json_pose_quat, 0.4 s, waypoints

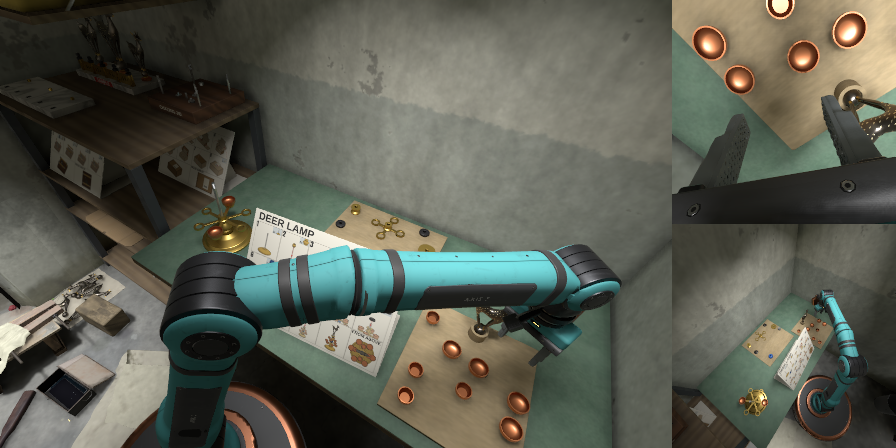R 328 -676 183, 0 1 -100, 69 72 1, 62. Camera -76 -372 805, 72 16 -67, 24 -97 2
{"arm": {"position": [0.328, -0.676, 0.183], "rotation": [0.000, -0.371, -0.929, -0.003], "gripper": 0.062}}

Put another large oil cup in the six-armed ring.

{"arm": {"position": [0.281, -0.727, 0.085], "rotation": [0.001, -0.371, -0.929, 0.000]}}
